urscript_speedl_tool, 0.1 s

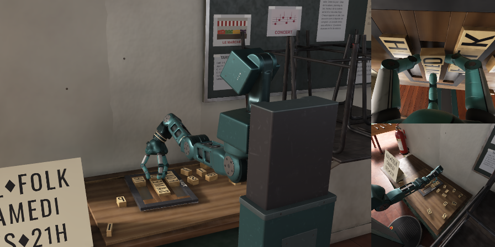R -119 704 1606, 2 93 -37, 98 -9 -15, 51, tips 0 -36 152, 30 17 152, -27 16 151. Base. Camera 765, 0 28 96, 100 -1 0

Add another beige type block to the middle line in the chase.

speedl(in_tool([0.002, -0.013, 0.015, -0.22, 0.20, 0.10]), a=5)
rq_move(192)
set_thumb([0.000, 0.000, 0.000])
set_index([0.000, 0.000, 0.000])
set_middle([0.000, 0.000, 0.000])
set_base([0.000, 0.000, 0.00])
